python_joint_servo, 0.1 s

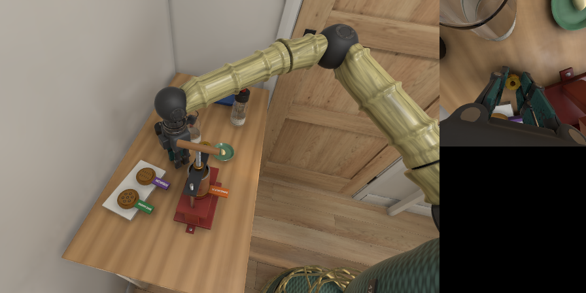R joints 109 32 69 94 106 78 -11, 790 -82 28, 0 0 -100, -93 37 0, 26. Torso joints 458. Camera 489 228 628, 28 -56 -78, -85 -52 7
arm.servo_j([1.908, 0.550, 1.201, 1.645, 1.849, 1.366, -0.184])
arm.gripper.move(0.026)
torso.move(0.458)

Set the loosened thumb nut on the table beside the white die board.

arm.servo_j([1.902, 0.550, 1.201, 1.646, 1.842, 1.362, -0.185])
arm.gripper.move(0.000)
